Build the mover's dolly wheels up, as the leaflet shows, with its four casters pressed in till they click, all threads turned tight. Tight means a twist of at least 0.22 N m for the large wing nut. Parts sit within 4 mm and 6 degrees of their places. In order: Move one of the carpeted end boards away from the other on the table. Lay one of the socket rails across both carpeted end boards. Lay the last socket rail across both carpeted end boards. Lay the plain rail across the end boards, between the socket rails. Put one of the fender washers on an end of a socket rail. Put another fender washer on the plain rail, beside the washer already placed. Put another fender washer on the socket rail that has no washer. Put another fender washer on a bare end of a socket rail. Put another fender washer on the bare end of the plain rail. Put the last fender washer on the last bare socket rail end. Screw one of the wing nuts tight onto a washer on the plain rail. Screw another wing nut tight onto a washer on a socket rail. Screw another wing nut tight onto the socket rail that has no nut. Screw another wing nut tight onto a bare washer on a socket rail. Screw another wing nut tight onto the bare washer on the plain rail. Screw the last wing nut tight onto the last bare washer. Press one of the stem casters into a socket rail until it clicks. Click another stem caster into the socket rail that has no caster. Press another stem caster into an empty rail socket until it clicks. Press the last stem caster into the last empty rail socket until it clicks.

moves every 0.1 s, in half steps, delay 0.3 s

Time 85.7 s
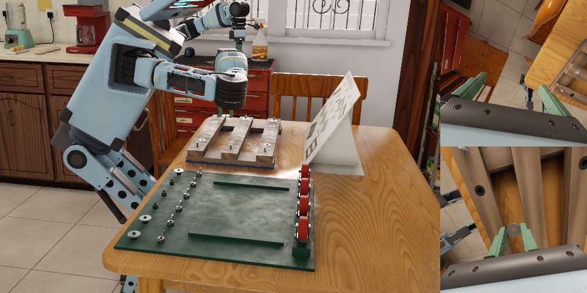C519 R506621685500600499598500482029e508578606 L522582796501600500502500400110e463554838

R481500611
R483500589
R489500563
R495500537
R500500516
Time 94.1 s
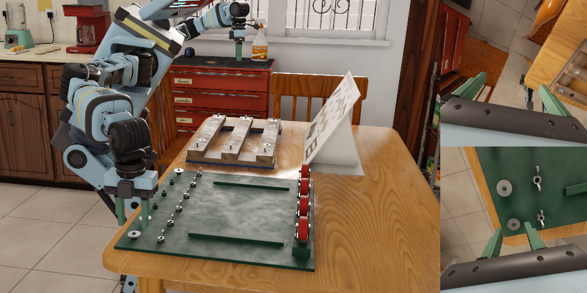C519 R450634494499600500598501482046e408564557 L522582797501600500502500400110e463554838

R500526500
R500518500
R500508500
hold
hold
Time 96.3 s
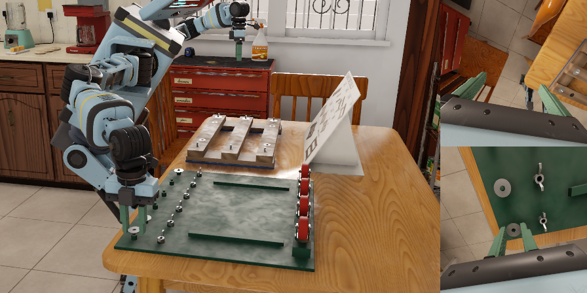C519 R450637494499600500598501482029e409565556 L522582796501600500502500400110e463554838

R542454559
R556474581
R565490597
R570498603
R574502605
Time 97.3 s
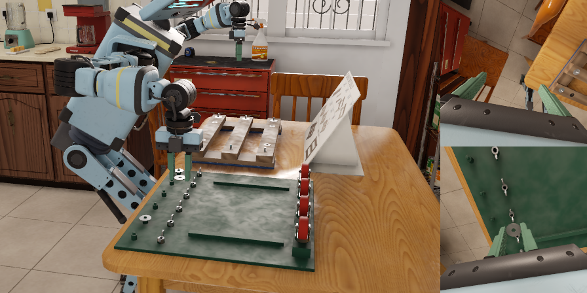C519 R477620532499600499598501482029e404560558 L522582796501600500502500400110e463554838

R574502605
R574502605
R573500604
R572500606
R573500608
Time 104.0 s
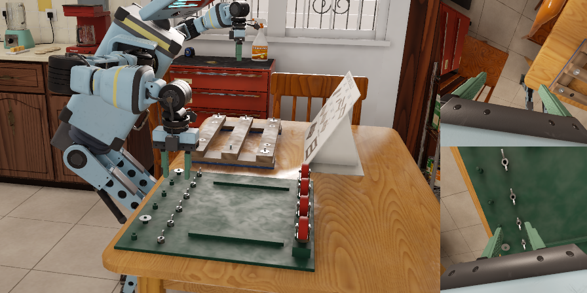C519 R470622534500600500598501482046e398559560 L522582797501600500502500400110e463554838

R472550461
R487546480
R496532493
R500516500e498510501
hold
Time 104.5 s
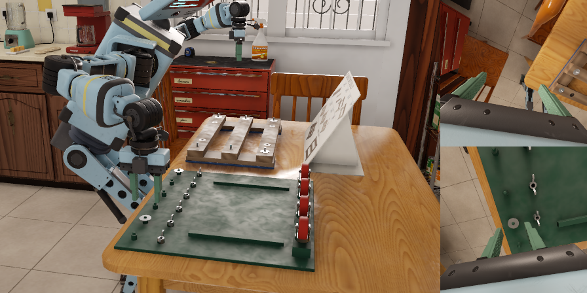C519 R454630515499600501598501482046e396560561 L522582796501600500502500400110e463554838

hold
R500500500
hold
hold
hold
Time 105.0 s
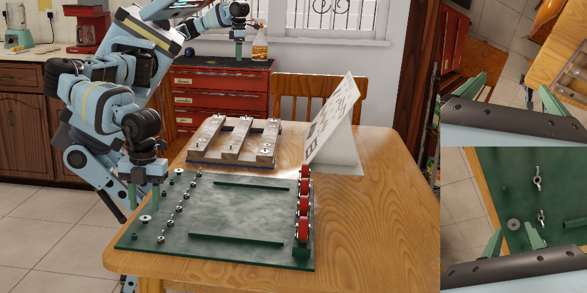C519 R454634514499600500598501482046e396562561 L522582796501600500502500400110e463554838

R500506500
R500514500
R502524499
R502528499
R500524500
R500516500
R500510500
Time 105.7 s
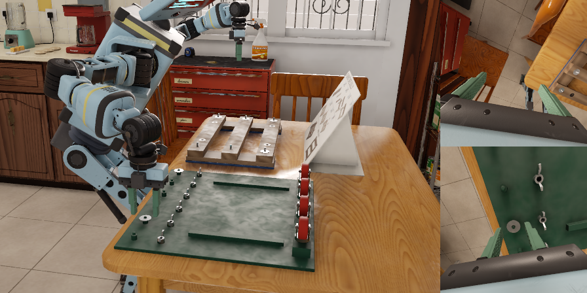C519 R454638514499600500598501482046e397562561 L522582796501600500502500400110e463554838

hold
hold
R500500500500500500477
hold
hold
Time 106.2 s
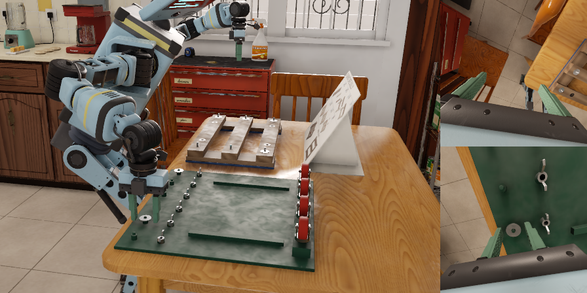C519 R454641514499600500598501482046e398563560 L522582796501600500502500400110e463554838

hold
hold
R500500500500500500493
R500500500500500500504
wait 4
R500488500
R501472502
R500450504
R502432508
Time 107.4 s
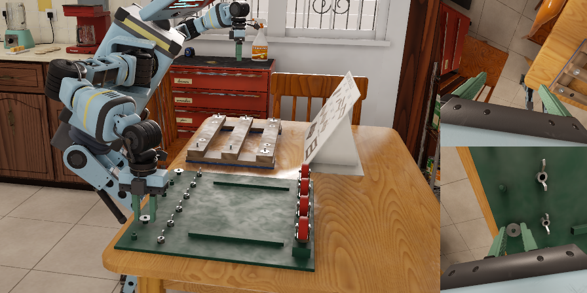C519 R454641514499600500598501482029e398563560 L522582796501600500502500400110e463554838

R510426522e484488509
R520432541
R533452564
R542474584
R551490602e500498500
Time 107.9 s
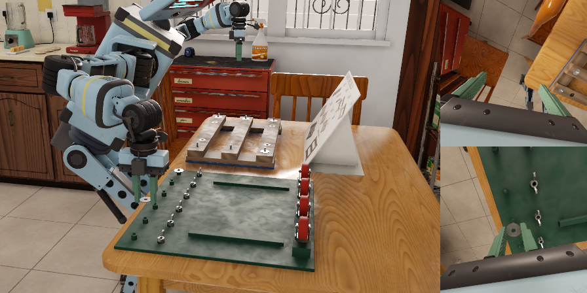C519 R455627516499600500598501482029e395560562 L522582796501600500502500400110e463554838

R553498610e509502495
R557502612e518504490
R558502614e533504484
R559502616e544504480
R558502614e554506477
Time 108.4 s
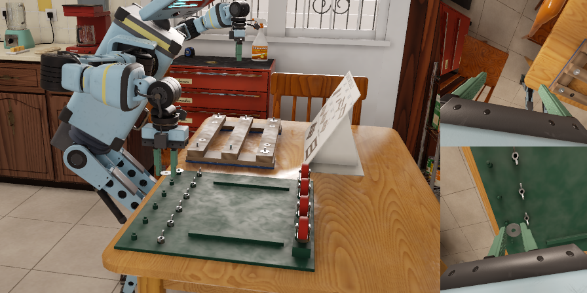C519 R466620539499600499598501482029e394558563 L522582797501600500502500400110e463554838

R558502614e571512475
R558500614e584516474
R558500614e597518477
R558502614e610524481
R558502614
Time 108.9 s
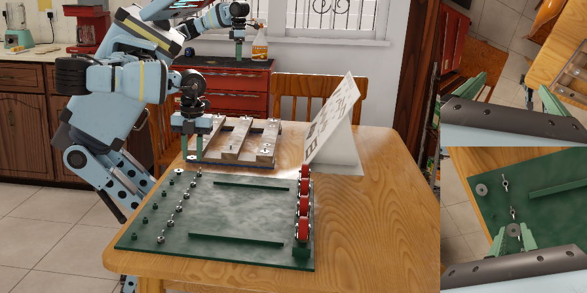C519 R482621570499600500598501482029e407559557 L522582797501600500502500400110e463554838

R558500614
R556502615
R556500611
R547500595
R538500577
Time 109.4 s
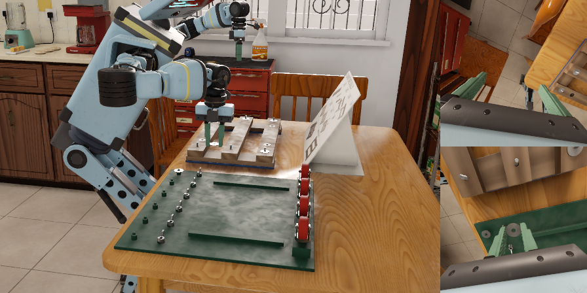C519 R497621601499600500598501482029e437565553 L522582796501600500502500400110e463554838

R524500553
R516500533
R508500514
hold
hold
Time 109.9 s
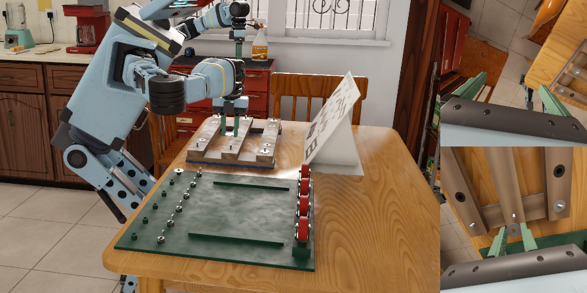C519 R509621624499600500598501482029e466571561 L522582797501600500502500400110e463554838

hold
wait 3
R500512500
R500526500
R500538500
R500542500
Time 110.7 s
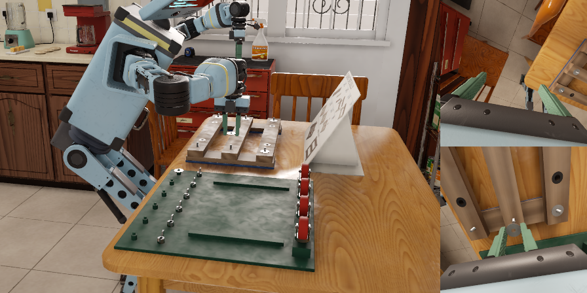C519 R510621626500600500598500482029e468572561 L522582796501600500502500400110e463554838

R500532500
R500520500
R500512500
R500508500
R500504500
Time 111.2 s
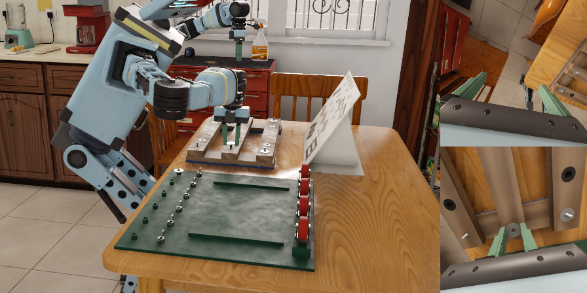C519 R510630626500600500598501482029e467575562 L522582796501600500502500400110e463554838

hold
hold
R500504500
R500508500
R500510500
R500510500500500500511
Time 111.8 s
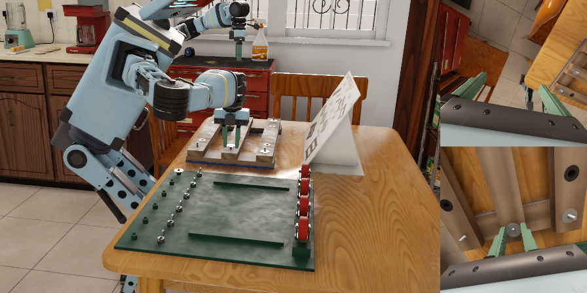C519 R510632626500600500598500482029e467575562 L522582797501600500502500400110e463554838

hold
hold
R502502499
hold
hold
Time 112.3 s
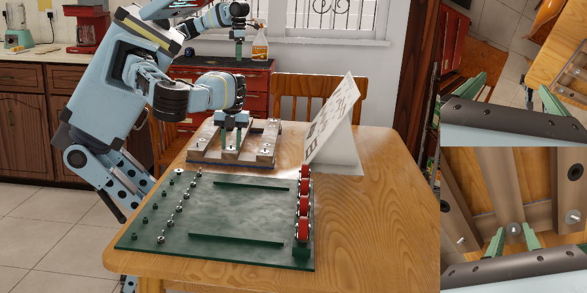C519 R509633626500600500598501482040e467576562 L522582797501600500502500400110e463554838

hold
R500494500
R500484500
R500468500
R500458500
R500464500
R500476500
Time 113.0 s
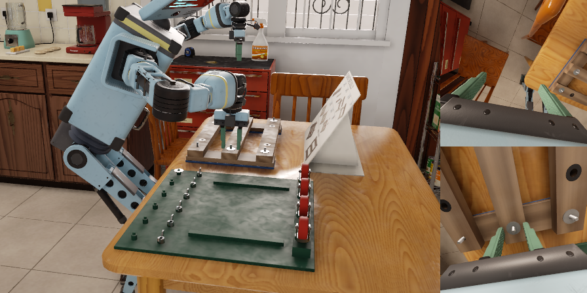C519 R510632626500600500598501482040e467576562 L522582796501600500502500400110e463554838

hold
hold
R500500500
hold
hold
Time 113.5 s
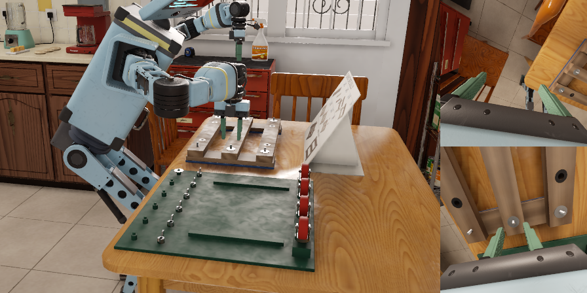C519 R510624625500600500598500482040e467573561 L522582796501600500502500400110e463554838

B498504500
B496510500
B493517500
B490523500
B488528500
B487532500
B486534500
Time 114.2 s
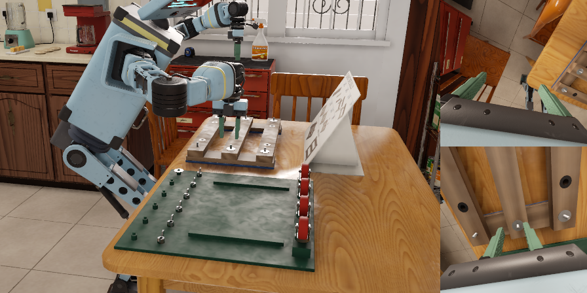C519 R508625630499600500598501482040e466573565 L520582801500600500502500400110e461554842

B486534500
B486533500
B488530500
R500500500 B489525500
B492520500
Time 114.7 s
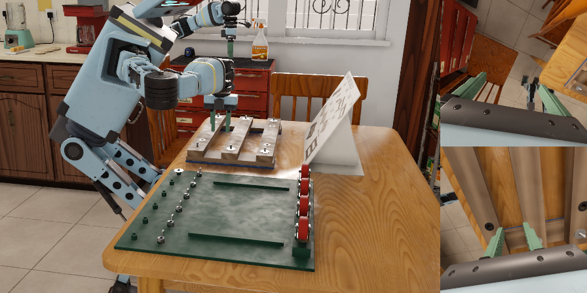C519 R500624648499600500598501482040e458573582 L512582819501600500502500400110e454554859

B494514500
hold
hold
hold
hold
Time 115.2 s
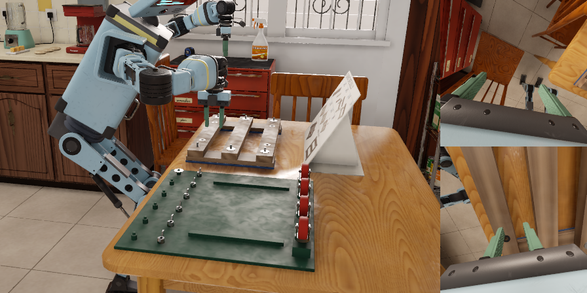C519 R495624659500600500598500482040e453573595 L507582830501600500502500400110e448554871

hold
R497492495
R493486483500500500506
R484484459
R473488435
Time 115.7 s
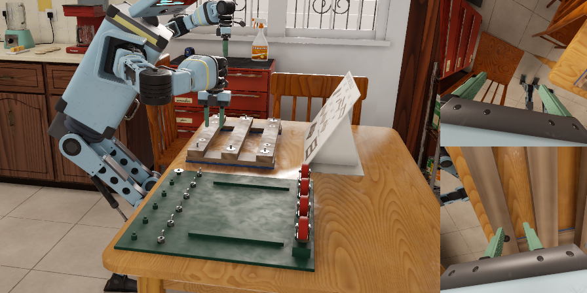C519 R495624659499600500598501482040e453573595 L507582830501600500502500400110e448554871

R465494416
R461500405
R459502400
R460502401
R460502401
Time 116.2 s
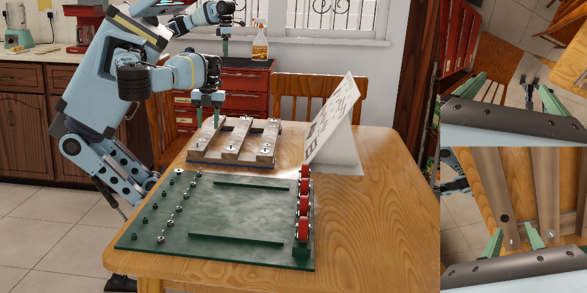C519 R489621643500600500598500482046e438569589 L507582830501600500502500400110e448554871

R460502401e407474505
R459504400e412478510
R461504400e427484513
R463512404e439486513
R465524412
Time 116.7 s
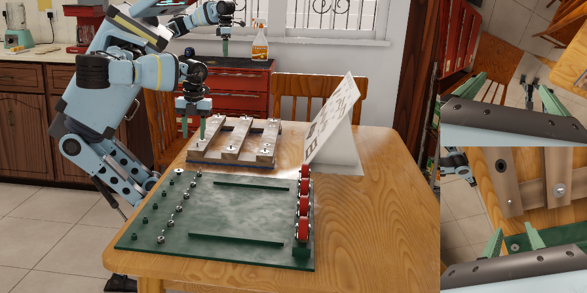C519 R478622617499600501598501482046e409561587 L507582830501600500502500400110e448554871

R473538435
R483548457
R493544479
R496532493
R500516500
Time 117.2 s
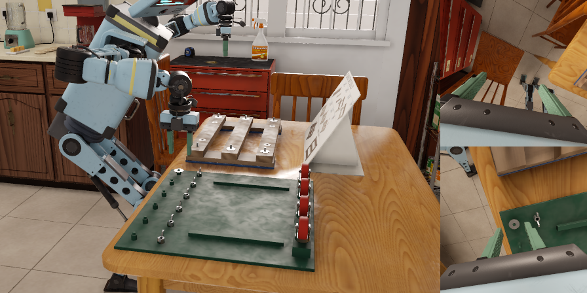C519 R469628595499600501598501482046e394557590 L507582830501600500502500400110e448554871

hold
hold
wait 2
R500506500
R500514500
R502524499
